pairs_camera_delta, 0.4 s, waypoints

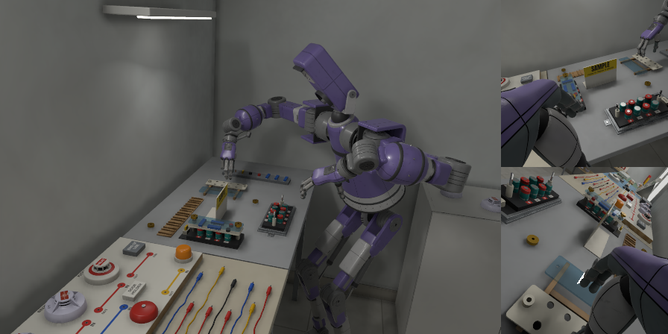R -91 28 1887, -2 94 34, -14 33 -93, 65, tips 15 7 125, 23 87 126, 6 87 125, -10 40 67. L 231 83 1314, 6 71 70, 97 14 -22, 96, tips 15 12 123, 21 -106 124, 4 -106 125, -13 -107 122. Base. Camera 1582, 5 -94 -35

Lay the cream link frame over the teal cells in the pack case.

R: position x=-16 y=+27 z=+25 rotation rx=+0.6 ry=+4.2 rz=+2.7 grip=-1 thumb thumb_x=+0 thumb_y=+0 thumb_z=+0 index index_x=+0 index_y=+0 index_z=+0 middle middle_x=+0 middle_y=+0 middle_z=+0 ring ring_x=+0 ring_y=+0 ring_z=+0 | L: position x=+0 y=+0 z=+0 rotation rx=-0.5 ry=-0.7 rz=-0.2 | base forward=+0 left=+0 turn_left=+0.0
